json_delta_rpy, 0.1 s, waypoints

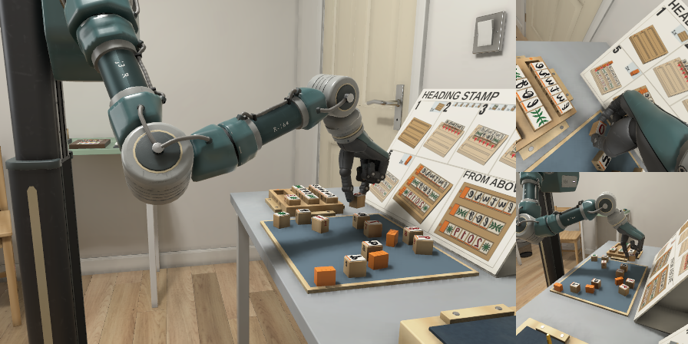R 542 -198 58, -1 1 -100, 90 44 -1, 10, tips 15 29 124, 15 64 125, 6 44 68, -10 40 60, -21 40 54. Base. Camera 196 -936 263, 19 96 -20, 98 -19 0

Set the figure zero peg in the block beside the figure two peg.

{"arm": {"position": {"x": -5.0, "y": 5.5, "z": 20.5}, "rotation": {"roll": -0.1, "pitch": 0.4, "yaw": 7.1}, "grip": 0.00, "thumb": {"thumb_x": 2.0, "thumb_y": 21.5, "thumb_z": -7.2}, "index": {"index_x": 3.3, "index_y": -21.3, "index_z": -7.7}, "middle": {"middle_x": 0.0, "middle_y": 0.0, "middle_z": -3.5}, "ring": {"ring_x": 0.0, "ring_y": 0.5, "ring_z": -1.2}, "little": {"little_x": 0.1, "little_y": 0.4, "little_z": -1.4}}, "base": {"forward": -0.1, "left": 0.0, "turn_left": 0.0}}
